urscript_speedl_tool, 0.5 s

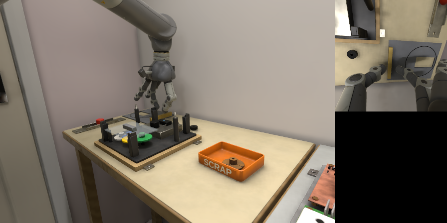R -40 171 759, -10 99 10, -67 -14 73, 25, tips 0 -26 176, 30 121 160, 0 22 178, -30 122 159. Camera 1028, -2 25 97, 100 7 0

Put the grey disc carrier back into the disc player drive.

speedl(in_tool([-0.001, -0.001, 0.003, 0.00, 0.01, 0.00]), a=5)
rq_move(209)
set_thumb([0.000, 0.000, 0.000])
set_index([0.000, 0.001, -0.003])
set_middle([0.000, 0.000, 0.000])
set_ring([0.000, 0.002, -0.002])
